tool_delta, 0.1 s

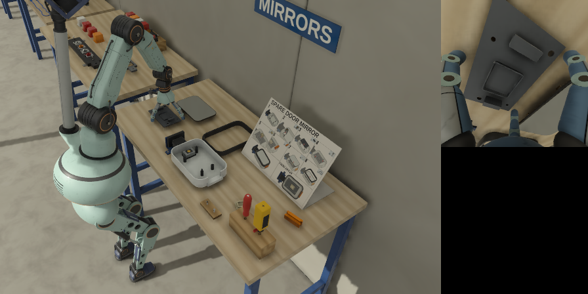R -247 1220 1674, 4 100 2, 81 -4 58, 142, tips 0 -91 141, 79 45 141, -79 45 142. Base. Camera 1241, 2 65 76, 100 -2 0

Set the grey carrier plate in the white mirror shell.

R500500505500500500500t500501500i500500501m500500500 B500500500
